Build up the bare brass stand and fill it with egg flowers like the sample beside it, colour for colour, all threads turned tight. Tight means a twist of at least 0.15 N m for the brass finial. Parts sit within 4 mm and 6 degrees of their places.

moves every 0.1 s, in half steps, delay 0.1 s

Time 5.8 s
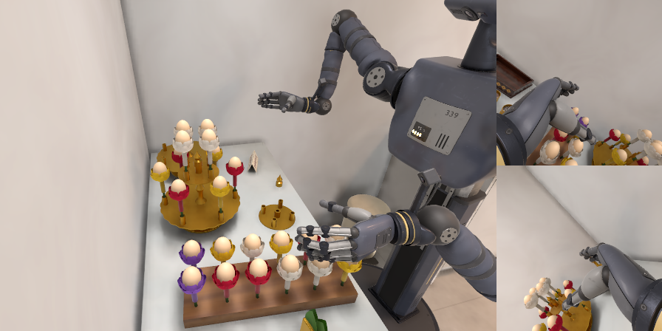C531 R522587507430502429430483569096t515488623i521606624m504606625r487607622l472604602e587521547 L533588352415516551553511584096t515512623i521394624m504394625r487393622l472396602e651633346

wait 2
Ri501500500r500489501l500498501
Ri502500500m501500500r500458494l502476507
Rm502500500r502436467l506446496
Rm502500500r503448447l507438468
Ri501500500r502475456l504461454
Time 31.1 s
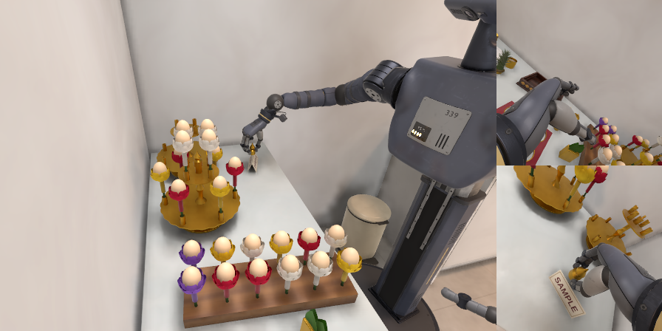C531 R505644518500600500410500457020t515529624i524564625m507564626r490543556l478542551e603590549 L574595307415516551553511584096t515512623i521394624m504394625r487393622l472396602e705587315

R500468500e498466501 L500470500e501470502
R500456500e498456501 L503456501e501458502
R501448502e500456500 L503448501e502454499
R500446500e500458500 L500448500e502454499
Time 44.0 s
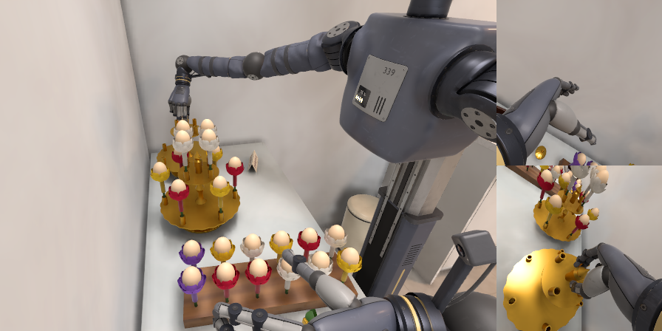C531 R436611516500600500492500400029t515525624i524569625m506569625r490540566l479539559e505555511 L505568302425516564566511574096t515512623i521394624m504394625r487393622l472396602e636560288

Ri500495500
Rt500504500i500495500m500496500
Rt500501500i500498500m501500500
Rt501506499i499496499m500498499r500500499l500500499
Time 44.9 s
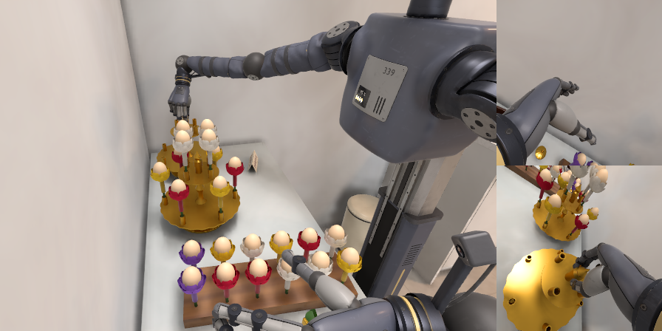C531 R436612516500600500490501401021t515529624i524564626m506565625r490540562l479539557e505555512 L505568302425516564566510574096t515512623i521394624m504394625r487393622l472396602e636560288

R501500502500570500500t501513497r500500497l501501498
R502502503500586500500t502514496r500500497l500500498
R501500502498592501500l500500498
R501500502498592501500m499493498r500501497l500500498
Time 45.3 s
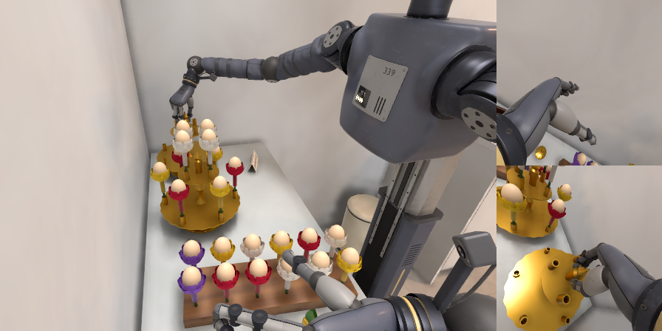C531 R436612517501600501440501420020t514530624i525564626m506565625r490540559l479540554e522560524 L505568302425516564566511574096t515512623i521394624m504394625r487393622l472396602e636560288

R500500500500588500500t503512497i498491497l500501498
R499500498501582502500e543474530
R499502498499580503500e534510510
R500500500498580501500r499501499l500501499e520534495
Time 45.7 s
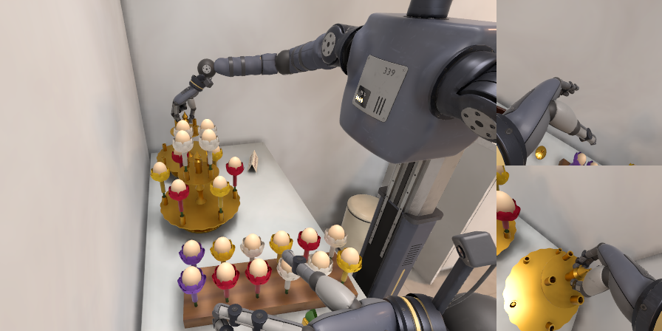C531 R436612516501600500404501471020t515529624i524564625m505564625r490541557l478541552e536556534 L505568302425516564566511574096t515512623i521394624m504394625r487393622l472396602e636560288

R500500500500582500500
R500502500500588500500
R500500500500594500500t502513496r500502500
R501500502500598500500
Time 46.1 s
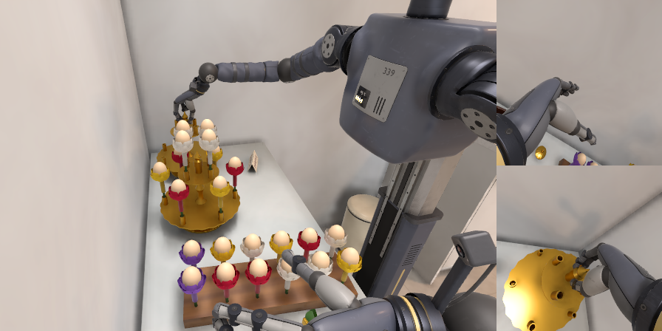C531 R436612516500600499406500533020t515529624i524564625m505564625r490542556l478542551e538563532 L505568302425516564566511574096t515512623i521394624m504394625r487393622l472396602e636560288

R499500503502600499500
R498500501502590499500
R500500500502576499500
R500500500500550500500
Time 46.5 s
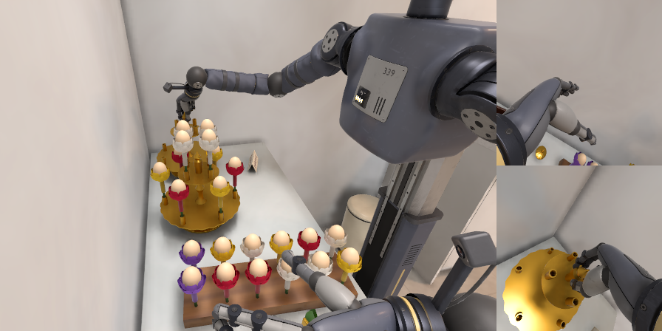C531 R436612516500600499448500585020t515528624i524563625m505563625r490543556l478542551e528573520 L505568302425516564566510574096t515512623i521394624m504394625r487393622l472396602e636560288

R501500502500522500500
hold
hold
Ri498493498m501496498
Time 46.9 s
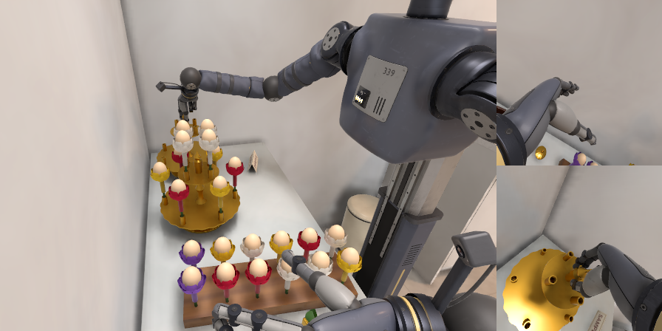C531 R436612516500600499463500593020t515528624i524563625m505563625r490543556l478542551e523576515 L505568302425516564566511574096t515512623i521394624m504394625r487393622l472396602e636560288

R500500500500496500500t501507498i499497499m500498499
R500500500500492500500t500499500i500501500m499500500
R501500502500490500500t500498500i500501500m499501500
R501500502500486500500t500497500i500502500m500503500
R500500500500470500500t500497500i500503500m500504500
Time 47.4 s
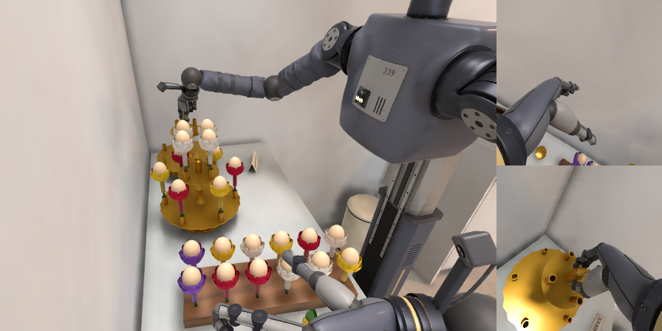C531 R436612516500600499459500591022t515527624i524565625m505564625r490543556l478542551e524575516 L505568302425516564566511574096t515512623i521394624m504394625r487393622l472396602e636560288

R500500500500448500500
R500498500500426500500t500499500i500503500m500502500r500499502l500499501
R501498502500410500500m501501500r500498503l500498504
R501500502500404500500m501501500r500498506l501497504
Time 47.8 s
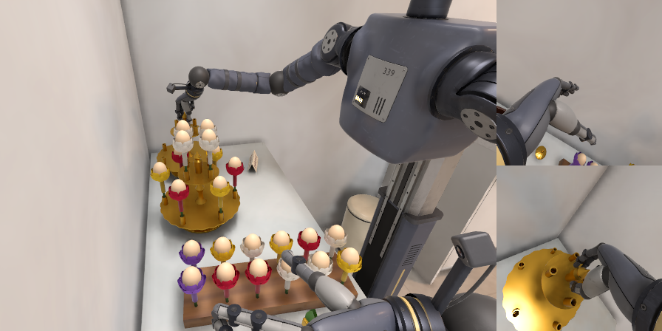C531 R436612516500600500434500575029t515524624i524567625m505568625r490543556l478542551e531572523 L505568302425516564566510574096t515512623i521394624m504394625r487393622l472396602e636560288

R500500500498406501500l501499505
R499498498498412501500r500500504
R499498498498418501500r500500502l500500503e506454522
R498498501498422501500r500500502
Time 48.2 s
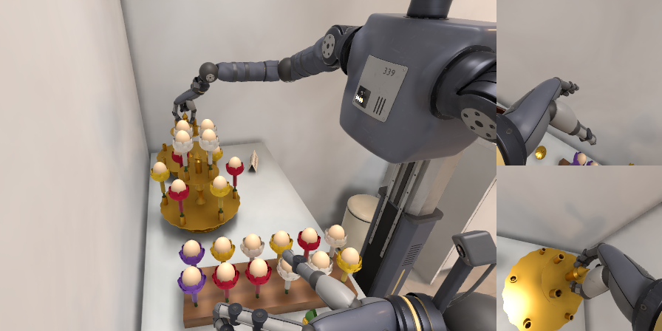C531 R436612516501600500400501509030t515524624i524569625m506569625r490541562l479539556e538561533 L505568302425516564566511574096t515512623i521394624m504394625r487393622l472396602e636560288

R499500503498424501500r500500502l500500502
R499500503498424501500
R500502500500418500500r500499501
R499500498500412500500r500499501l501500501
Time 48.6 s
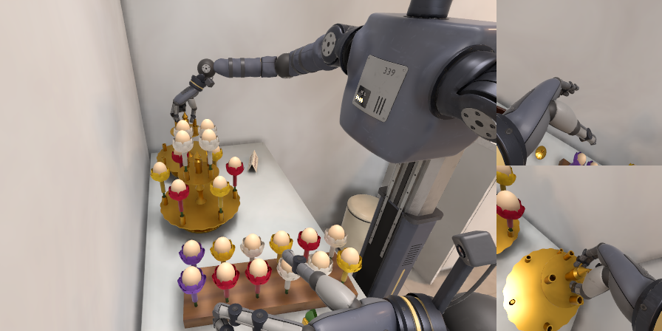C531 R436612517501600500412501453030t515524624i524569625m506569625r490541565l478539559e535559532 L505568302425516564566511574096t515512623i521394624m504394625r487393622l472396602e636560288

R499500498500408500500
R499500498500408500500
R499500498500416500500
R500498500500430500500
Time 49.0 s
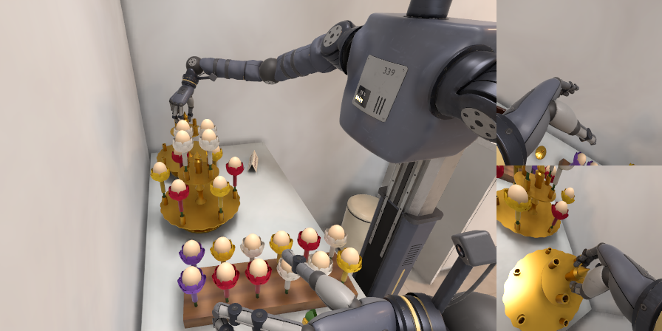C531 R436612517501600500459500409030t515524624i524569625m506569625r490540566l479539560e517561521 L505568302425516564566511574096t515512623i521394624m504394625r487393622l472396602e636560288

R502498499503456501500
R503498501
R503500505502498499500
hold
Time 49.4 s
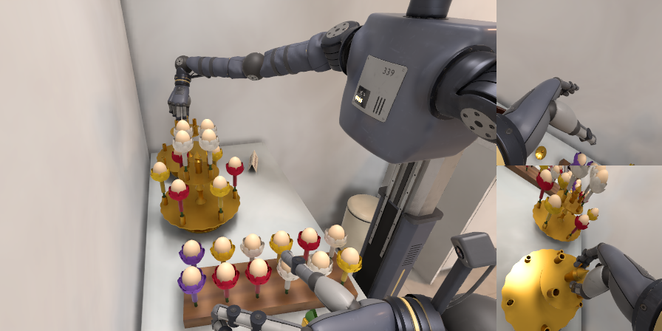C531 R436612516500600500493500400030t515524624i524569625m506569625r490540566l479539560e505555511 L505568302425516564566510574096t515512623i521394624m504394625r487393622l472396602e636560288

hold
hold
R499500498
Rt500504500i500495500m500496500
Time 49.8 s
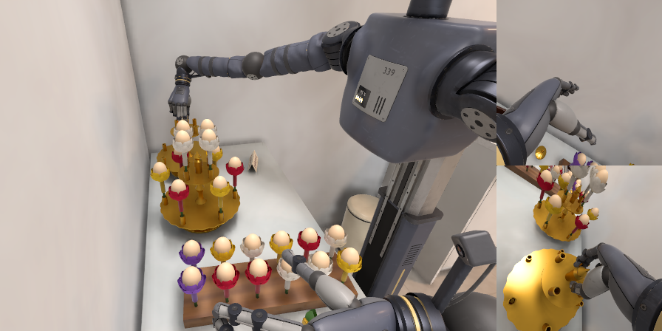C531 R436612516500600500492500400030t515524624i524569625m506569625r490540566l479539560e504555511 L505568302425516564566511574096t515512623i521394624m504394625r487393622l472396602e636560288

hold
Rt500504500i500495500m500496500
Rt500504500i500494500m500496500
Rt500501500i499498500m501500500
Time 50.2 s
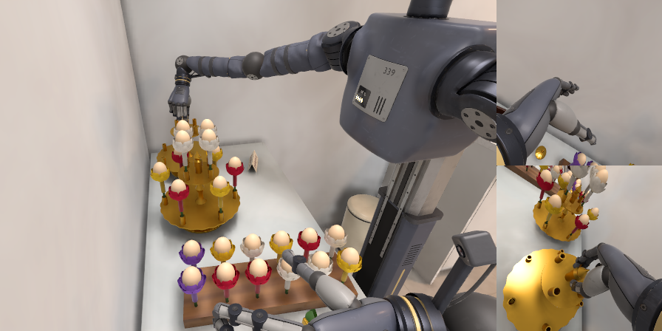C531 R436612516500600500492500400023t515527624i524564626m506565625r490540566l479539560e504555511 L505568302425516564566511574096t515512623i521394624m504394625r487393622l472396602e636560288

Rt501506499i499496499m500498499r500500499l500500499
Rt501512497i498495498m500496498r500500497l500500497
Ri499494498
R501502502500510500500t501509498i499495498m500497499r500500497
R500502500500534500500r500500497l501501498
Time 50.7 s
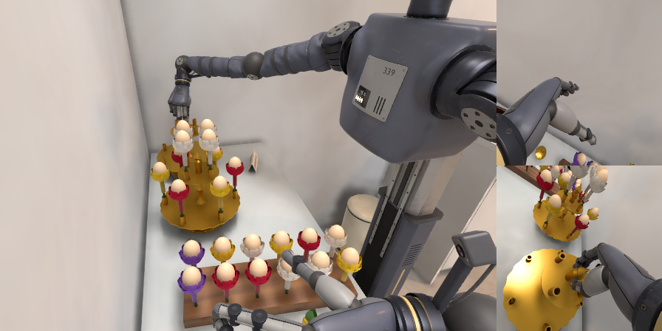C531 R436612516501600500491500400021t515528624i524564626m506565625r490540563l479539557e504555511 L505568302425516564566511574096t515512623i521394624m504394625r487393622l472396602e636560288

R501500502500558500500m500496499l501501498e580532564
R501500502500580500500t501510497i499494498r500500497l501501498
R501500502500590500500t501512497i499493498m500495498r500500497l500500498
R501500502499592503500i499492498m500494498l500500498
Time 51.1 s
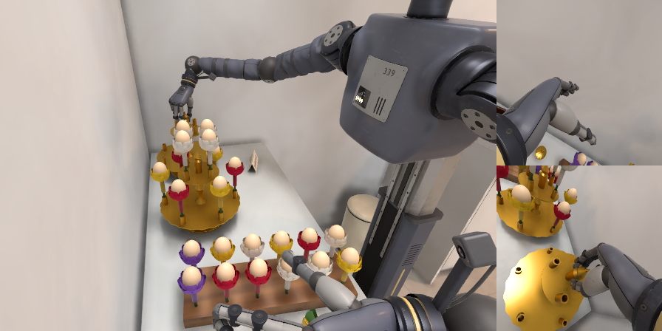C531 R436612516501600501447501415021t515529624i524564625m506565625r490540560l479540555e519560522 L505568302425516564566511574096t515512623i521394624m504394625r487393622l472396602e636560288

R500500500499590503500t502511497r500501497l500500498
R500500500498586501500l500501498
R499500498498582501500e536494518
R499500498500580500500e527530498
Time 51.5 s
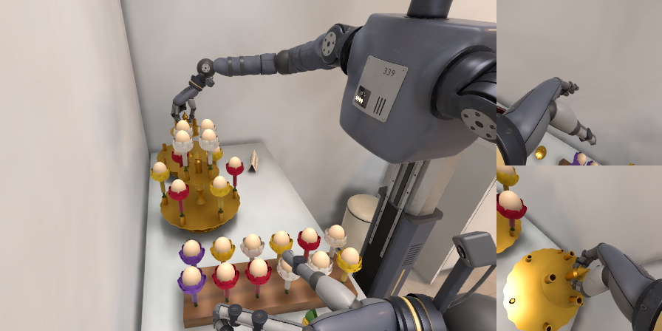C531 R436612516501600500409501458020t514529624i524564625m506565625r490541557l479541552e535556534 L505568302425516564566511574096t515512623i521394624m504394625r487393622l472396602e636560288

R500500500500582500500r499501499l500501499e514538489
R500500500501584502500
R500500500501590502500
R500500500500596500500
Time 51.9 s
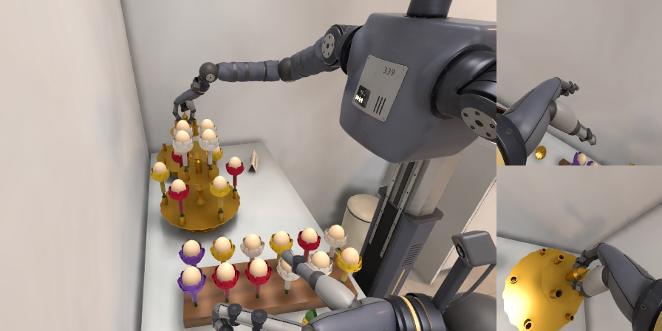C531 R436612516500600500401500516020t514529624i524564625m506565625r490542556l478542551e538562532 L505568302425516564566511574096t515512623i521394624m504394625r487393622l472396602e636560288

R499500503500600500500
R499500503500596500500
R500500500502584499500
R500500500502564499500
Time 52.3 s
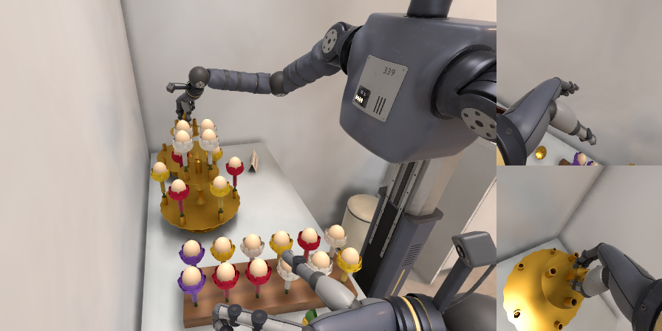C531 R436612516499600499442500582020t515528624i524563625m506564625r490542556l478542551e530573521 L505568302425516564566510574096t515512623i521394624m504394625r487393622l472396602e636560288

R500500500502536499500
hold
Rt503512497i498494498r500501500
hold
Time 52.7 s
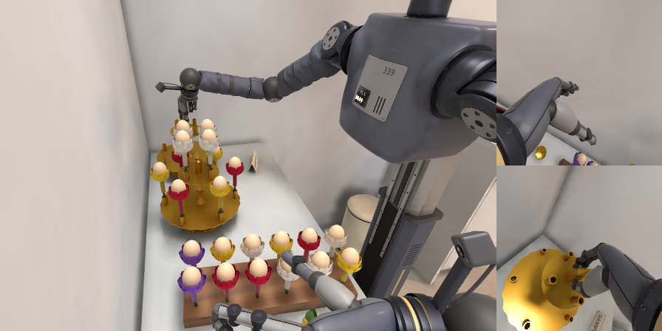C531 R436612516500600500463500593020t514528624i524563625m506564625r490542556l478542551e523576514 L505568302425516564566511574096t515512623i521394624m504394625r487393622l472396602e636560288

Rt502509498i499496499m500496499
R501500502500496500500t500503500i500498500m500499500
R501500502500492500500t499499500i501501500m500501500r500499500
R500500500500490500500t499498500i500502500m500502500
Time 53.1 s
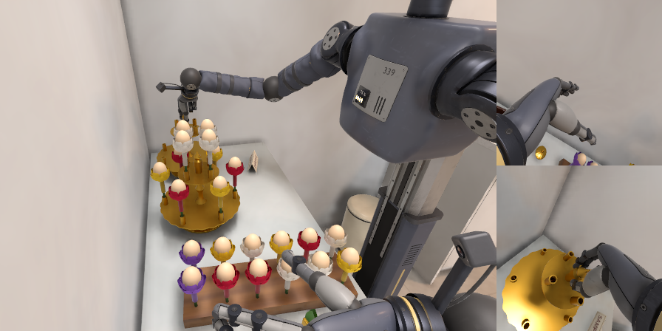C531 R436612516500600500461500592022t515527624i524564626m506564625r490543556l478542551e523576515 L505568302425516564566510574096t515512623i521394624m504394625r487393622l472396602e636560288

R500500500498486501500t499497500i500503500m500504500
R500500500498466501500
R501500502500444500500
R501500502500424500500t501500500i500502500m500501500r500500503l500499503
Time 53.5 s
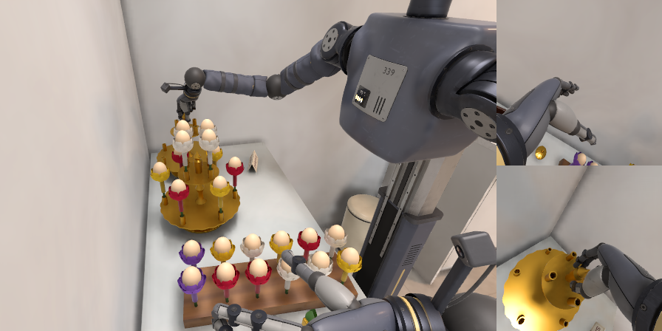C531 R436612516500600500444500583028t514525624i524567626m506568625r490542556l478542551e526575518 L505568302425516564566510574096t515512623i521394624m504394625r487393622l472396602e636560288

R500498500500410500500m500501500r500499503
R500498500500406500500t501500500r500499507l501498506e544440558
R500498500498406501500l500499503
R500500500498412501500l500500503
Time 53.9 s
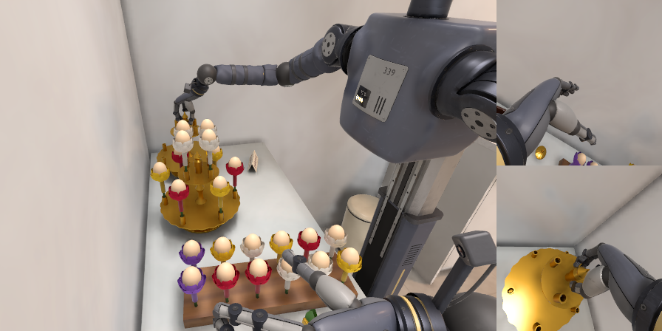C531 R436612516500600500408500539029t515525624i524568626m506569625r490541560l478541554e536566529 L505568302425516564566511574096t515512623i521394624m504394625r487393622l472396602e636560288

R500498500498420501500i499501500r500500502l500500502
R498498501500424500500r500500502
R498500501500424500500r500500502
R498500501500422500500r500500502l501500501
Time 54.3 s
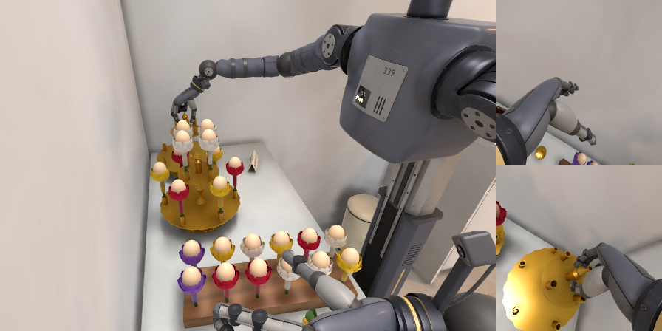C531 R436612516501600500404501472030t515525624i523569626m506569625r490540565l478540558e537558534 L505568302425516564566511574096t515512623i521394624m504394625r487393622l472396602e636560288

R500502500500416500500
R500500500500410500500
R499500498500408500500l500499501
R499500498500410500500
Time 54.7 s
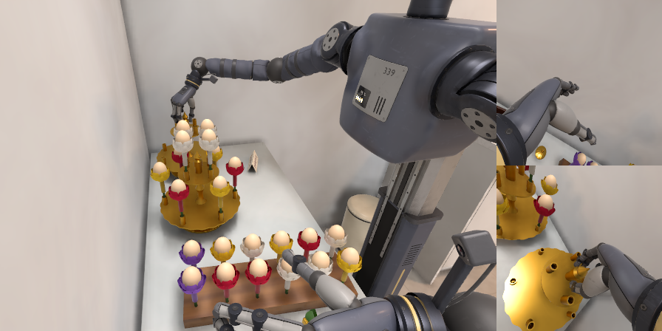C531 R436612517501600500439501421030t515525624i523570626m506569625r490540566l479540559e527562527 L505568302425516564566511574096t515512623i521394624m504394625r487393622l472396602e636560288

R501500497500418500500
R500498500500432500500
R500498500500460500500
R503498501502486499500
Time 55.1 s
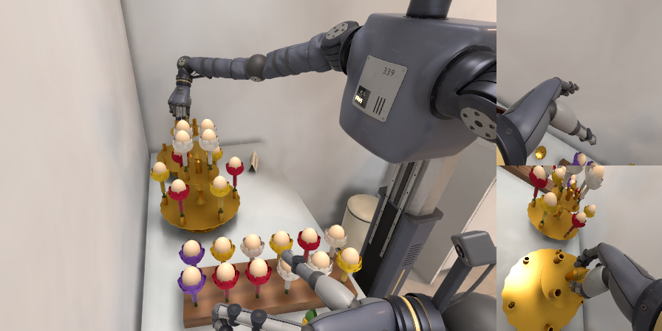C531 R435612516500600499489499401030t515524624i523570626m506569625r490540566l478539560e507557513 L505568302425516564566510574096t515512623i521394624m504394625r487393622l472396602e636560288

hold
hold
R499500503500500500500
hold
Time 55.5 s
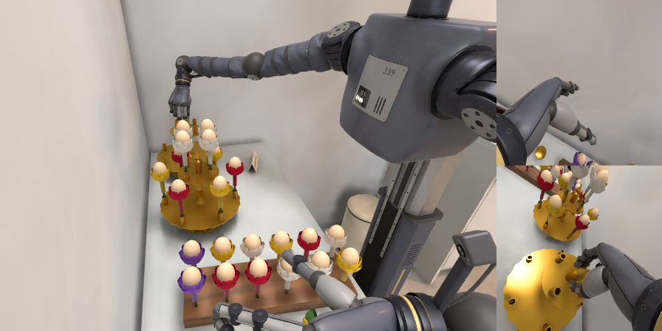C531 R436612516500600500492500400030t515524624i523570626m506569625r490540566l478539560e505555511 L505568302425516564566511574096t515512623i521394624m504394625r487393622l472396602e636560288

Rt500505500i500494500m500495500
hold
R500500500t500505500i500494500m500495500
Rt500499500i500496500m500499500
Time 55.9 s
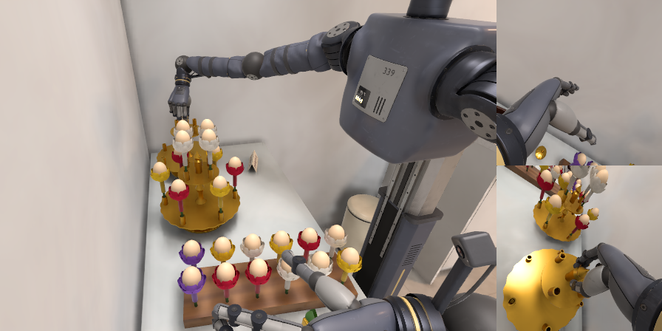C531 R436612516500600500492500400024t515527625i523566626m506566625r490540566l478539560e504555511 L505568302425516564566510574096t515512623i521394624m504394625r487393622l472396602e636560288

Rt500505499i500496499m500498499r500500499
Rt501511497i499494498m500495498r500500497l501500498
Rt501516495i499493497m500493497
Rt501511497i499495498m500496498r500500497l501501497
R500500500500512500500r500500497
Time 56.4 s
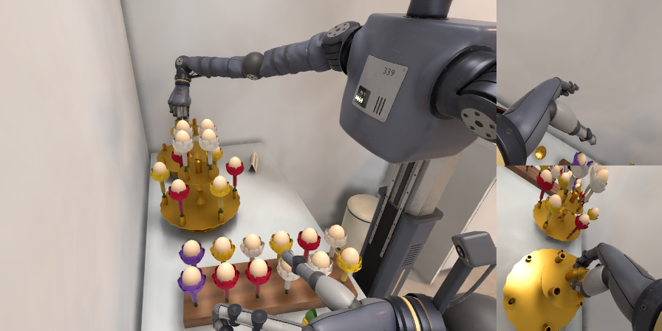C531 R436612516500600500492500400021t515529624i524564625m507564625r490540564l479539558e504555511 L505568302425516564566511574096t515512623i521394624m504394625r487393622l472396602e636560288

R500500500500536500500l501500497
R501500502500562500500r500500497l500500498e585534566
R501500502500582500500t501511498l500500498
R501500502500590500500t501513497i499493498m499494498r500501497l500500498
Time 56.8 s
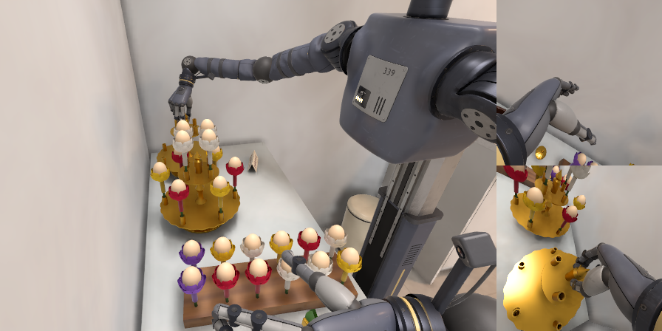C531 R436612516501600501468501405021t515529624i524564625m507565625r490540561l479540555e514560519 L505568302425516564566510574096t515512623i521394624m504394625r487393622l472396602e636560288

R501500502501592502500i499492498l500501498
R500500500501590502500r500501497l500501498
R500500500499584503500l500501498
R499500498498580501500t503513496r500501498e536494518
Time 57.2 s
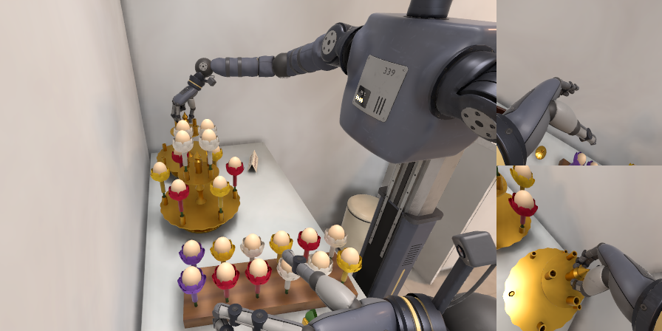C531 R436612516501600501412501452020t514529624i524564625m506565625r490541558l478541552e533558532 L505568302425516564566511574096t515512623i521394624m504394625r487393622l472396602e636560288

R499500498498582501500e525538495
R498500501498588501500e514556480
R498500501500592500500r499501499l500501499
R500500500502596499500
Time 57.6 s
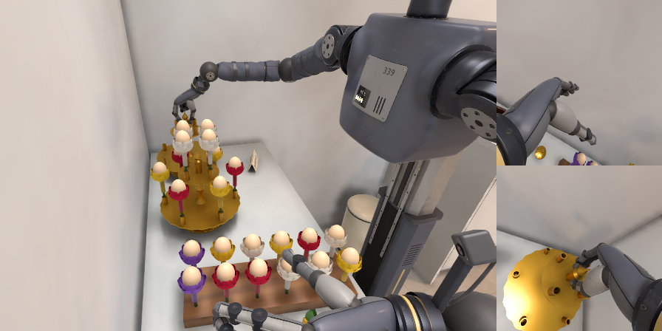C531 R436612516500600499401500512020t515529624i524564625m506564625r490542556l478541551e539562532 L505568302425516564566511574096t515512623i521394624m504394625r487393622l472396602e636560288

R498500501502598499500
R498500501500600500500
R500500500500594500500
R500500500502582499500e442522446
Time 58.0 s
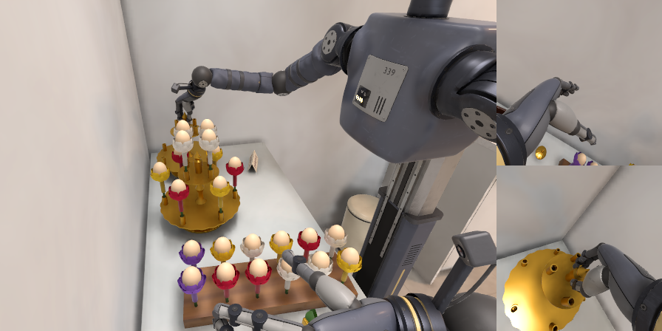C531 R436612516499600499427500568020t515529624i524564625m506564625r490543555l478542550e532573523 L505568302425516564566511574096t515512623i521394624m504394625r487393622l472396602e636560288

R500500500501558497500
R500498500501528497500
hold
hold
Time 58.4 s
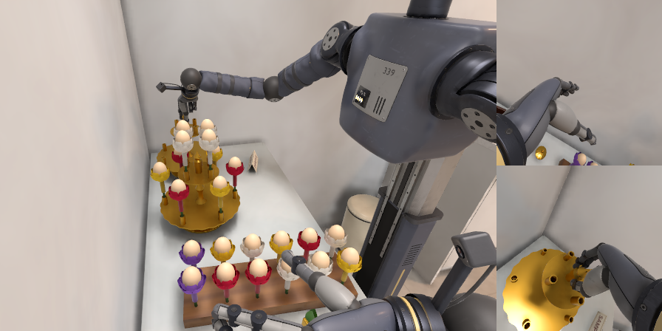C531 R436612516499600500462500592020t515529624i524564625m506564625r490543555l478542550e524576515 L505568302425516564566510574096t515512623i521394624m504394625r487393622l472396602e636560288

hold
R501500502500498500500t502508498i499496499m500497499
R501500502500494500500t500501500i500499500m500499500
R500498500500490500500t500499500i500501500m500501500
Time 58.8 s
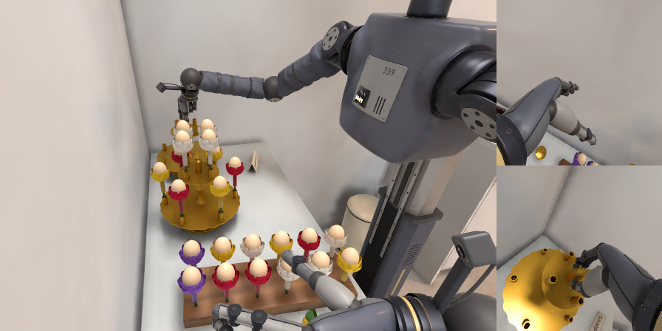C531 R436612516499600500461500592021t515528624i524564625m506564625r490543555l478542550e523576515 L505568302425516564566510574096t515512623i521394624m504394625r487393622l472396602e636560288

R500500500499486498500t500498500i500503500m500503500
R500500500500468500500t500497500i500504500m500504500
R501500502500448500500i500503500
R501500502500426500500m500501500
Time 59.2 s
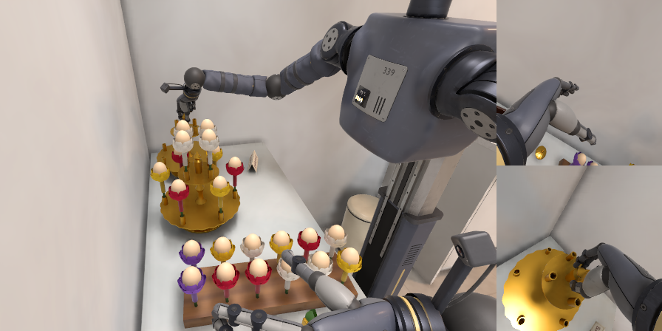C531 R436612516500600500444500583027t515525624i524567626m506567625r490543555l478542550e526575518 L505568302425516564566510574096t515512623i521394624m504394625r487393622l472396602e636560288

R501500502500412500500i500502500r500499502l500499501
R502500499498406501500m500501500r500498506l501498505
R502500499497406499500r500499505l500499504
R500498500498412501500r500499503l501498506
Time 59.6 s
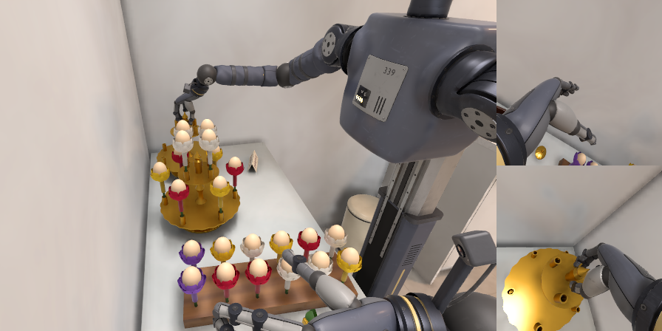C531 R436612516501600500406501533030t515524624i524569626m506568625r490541559l478540553e536567529 L505568302425516564566511574096t515512623i521394624m504394625r487393622l472396602e636560288

R497498499498418501500i499500500r500499505e503450524
R498500501498422501500m501500500l501499504
R499500503500424500500r500500504
R499500503500424500500
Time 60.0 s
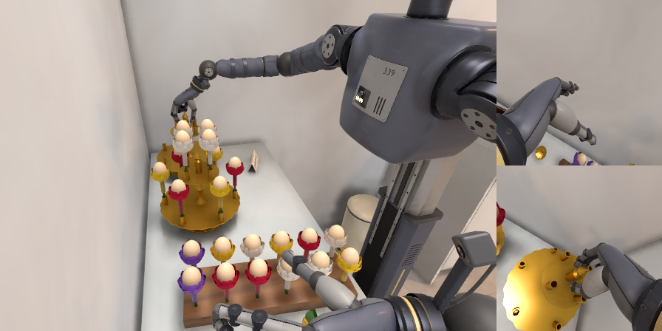C531 R436612516501600500402501480030t515524624i524570626m506569625r490540564l478539558e537557534 L505568302425516564566511574096t515512623i521394624m504394625r487393622l472396602e636560288

R498500501500418500500
R499502498500410500500
R499500498500408500500
R499500498500408500500
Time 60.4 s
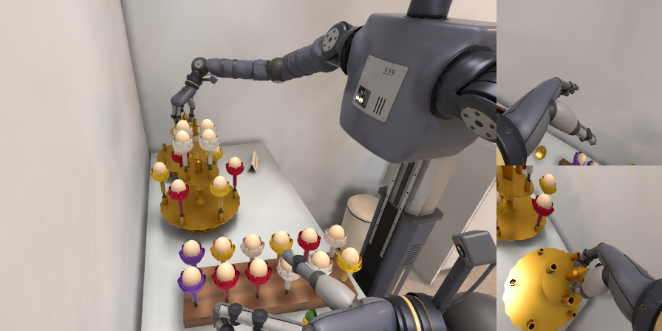C531 R436612517501600500438501422030t515524624i523570626m507569625r490540565l479539559e528562527 L505568302425516564566511574096t515512623i521394624m504394625r487393622l472396602e636560288

R501500497500416500500
R501498497500430500500
R501498502500458500500
R501498502502484499500
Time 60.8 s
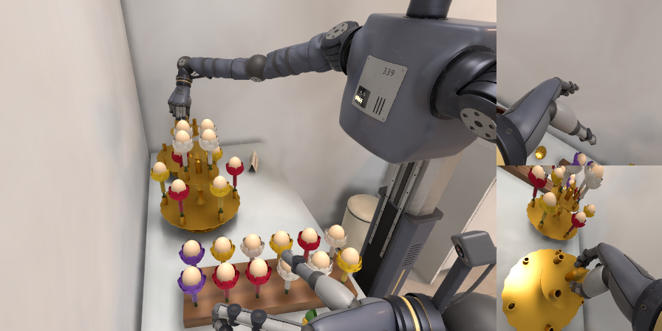C531 R435612516500600499489499401030t515524624i523570626m507569625r490540565l479539559e508557514 L505568302425516564566510574096t515512623i521394624m504394625r487393622l472396602e636560288

hold
hold
hold
hold
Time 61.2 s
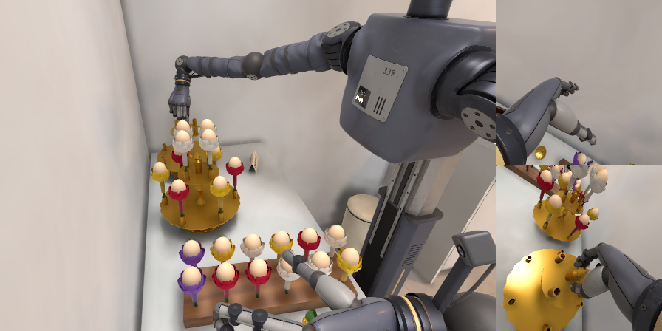C531 R436612516501600500492500400030t515524624i523570626m507569625r490540565l479539559e504555511 L505568302425516564566511574096t515512623i521394624m504394625r487393622l472396602e636560288

hold
hold
hold
Rt500505500i500494500m500496500
R498500501
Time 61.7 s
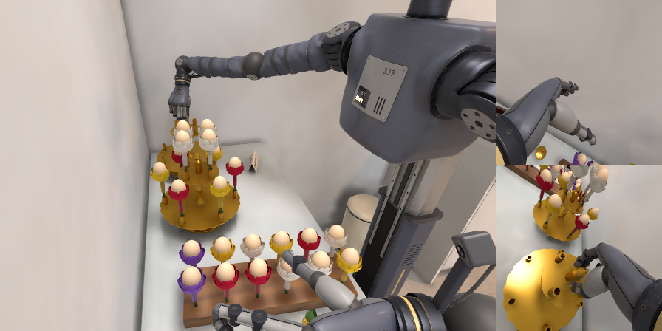C531 R436612516501600500492500400030t515524624i523570626m507569625r490540565l479539559e504555511 L505568302425516564566511574096t515512623i521394624m504394625r487393622l472396602e636560288

Rt500505500i500494500m500495500
Rt501500500i500498499m500495500
Rt500501500i500497499m499500500
Rt500506498i500495499m500499499
Rt500513497i499493499m500497498r500500497l500500498
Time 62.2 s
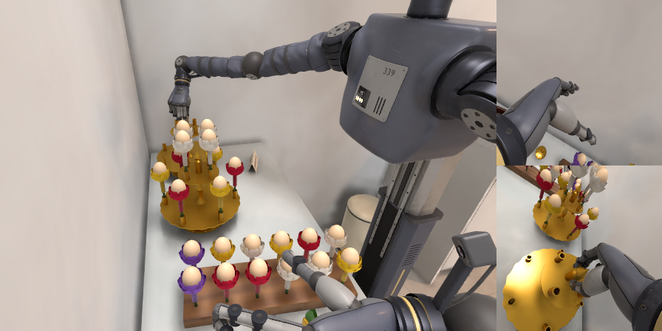C531 R436612516501600500492500400023t515527625i524565626m506565625r490540565l479539559e504554510 L505568302425516564566511574096t515512623i521394624m504394625r487393622l472396602e636560288

Rt501516496i499492498m500494498l501500497
R500500500500510500500
R500502500500534500500i499491497m499493498r500500497l501501497
R501502502501558502500e584536567
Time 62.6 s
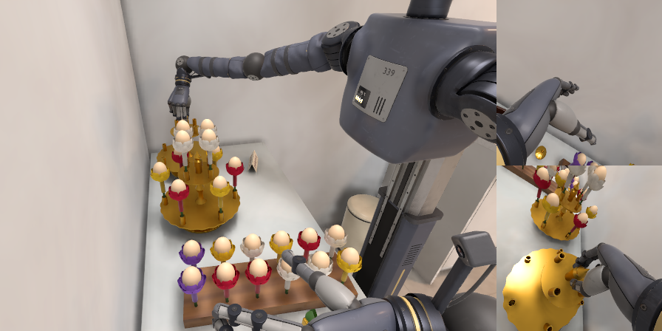C531 R436612516501600500489500401020t515529624i524564626m506564625r490540563l479539557e505555512 L505568302425516564566511574096t515512623i521394624m504394625r487393622l472396602e636560288

R501500502501578502500m500495498r500500497l500500498
R501500502498590501500r500501497l500500498
R499500503498594501500
R498500501500592500500t503514496i498491498m500494498r500501497l500501498
